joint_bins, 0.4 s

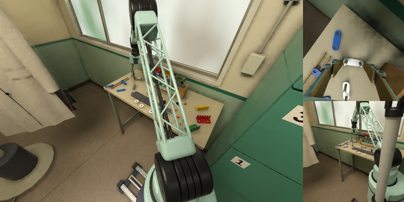R joints 39 54 70 0 56 21, 786 -604 34, 0 1 -100, -87 -50 0, 88. Torso joints 80. Base. Camera 31 144 665, 45 -58 -68, -79 -61 0

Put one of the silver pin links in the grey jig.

128 127 129 128 126 128 86 128 128 128 128
